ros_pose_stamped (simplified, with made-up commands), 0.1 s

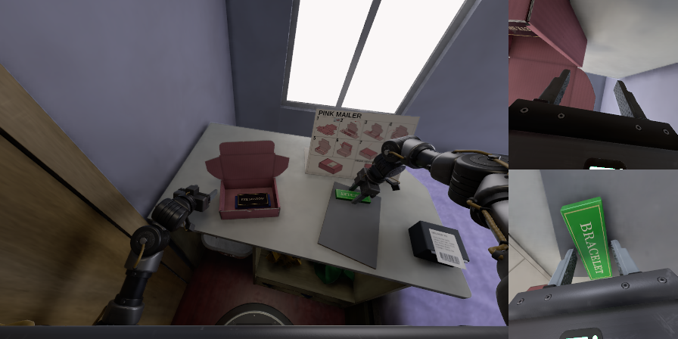R 592 -428 24, 3 20 -98, -99 17 0, 57. L 556 190 110, 80 -22 -56, 27 96 0, 72. Base. Head 0 49. Camera 128 0 720, 66 0 -75, 0 -100 0
right_pose: {position: {x: 0.5917, y: -0.4276, z: 0.0240}, orientation: {x: -0.641, y: 0.761, z: 0.068, w: 0.078}}
right_gripper: {position: 0.0569}
left_pose: {position: {x: 0.5560, y: 0.1900, z: 0.1102}, orientation: {x: 0.119, y: 0.875, z: -0.065, w: 0.464}}
left_gripper: {position: 0.0725}
base: {forward: 0.0000, left: 0.0000, turn_left: 0.000}
head: {pan: 0.000, tilt: 0.851}

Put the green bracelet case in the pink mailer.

right_pose: {position: {x: 0.5908, y: -0.4275, z: 0.0244}, orientation: {x: -0.641, y: 0.761, z: 0.068, w: 0.079}}
right_gripper: {position: 0.0539}
left_pose: {position: {x: 0.5558, y: 0.1901, z: 0.1103}, orientation: {x: 0.119, y: 0.875, z: -0.065, w: 0.464}}
head: {pan: 0.003, tilt: 0.850}
